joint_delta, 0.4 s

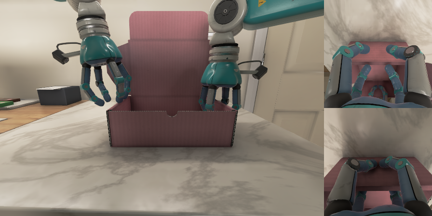R joints 94 37 -80 84 -82 84 105, 501 -90 37, -1 1 -100, -77 63 1, 11, tips 0 -12 121, 13 0 121, 0 12 121, -12 0 121. L joints 107 58 -95 101 -67 67 111, 473 157 86, 3 -18 -98, 62 77 -12, 44, tips 0 28 123, 28 0 123, 0 -29 123, -28 0 123. Torso joints 375. Base. Head 6 15. Camera 170 10 145, 96 10 -26, 10 -99 0

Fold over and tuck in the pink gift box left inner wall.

R498498498497499499497489t501513492i478498486m506484491r516498491 L489495495502490488502501t500500500i500500500m500500500r500500500 B500500500
